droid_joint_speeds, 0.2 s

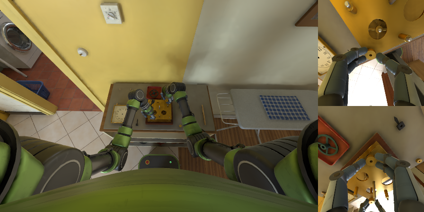R joints -13 12 83 26 -64 138, 574 -59 119, 0 0 -100, -64 -77 0, 21, tips 0 -21 144, 12 17 147, -12 17 146. L joints -12 3 94 39 -110 77, 435 76 119, 0 0 -100, -57 -82 0, 21, tips 0 21 144, 12 -16 146, -12 -18 146. Torso joints 817. Base. Head 0 63. Camera 97 0 953, 45 0 -89, 0 -100 0

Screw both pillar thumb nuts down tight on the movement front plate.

[0.00, 0.00, 0.24, -0.07, -0.20, 0.16, 0.80, 0.000, 0.000, 0.000, 0.000, 0.000, 0.000, 0.000, 0.005, 0.001, 0.00, 0.01, 0.19, 0.05, -0.15, 0.13, 0.80, 0.000, 0.005, 0.001, 0.000, -0.009, 0.001, 0.000, 0.000, 0.000, 0.000, 0.000, 0.000, 0.00, 0.00, 0.00]
